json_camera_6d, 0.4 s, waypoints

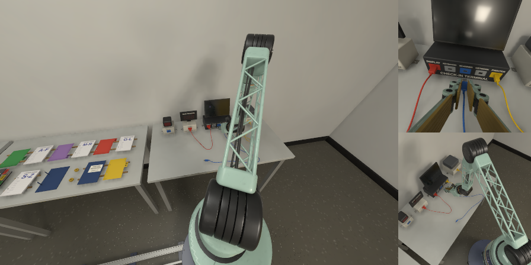R 217 -42 1271, -14 -1 99, 98 -13 14, 16. Base. Camera 911, 0 -73 -69
{"arm": {"position": [0.217, -0.042, 1.271], "rotation": [-0.124, -0.992, -0.023, 0.982, -0.126, 0.138], "gripper": 0.016}, "base": [0.000, 0.000, 0.000]}

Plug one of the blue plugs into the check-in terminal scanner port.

{"arm": {"position": [0.208, -0.065, 1.292], "rotation": [-0.125, -0.992, -0.018, 0.983, -0.127, 0.136], "gripper": 0.009}, "base": [0.000, 0.000, 0.000]}
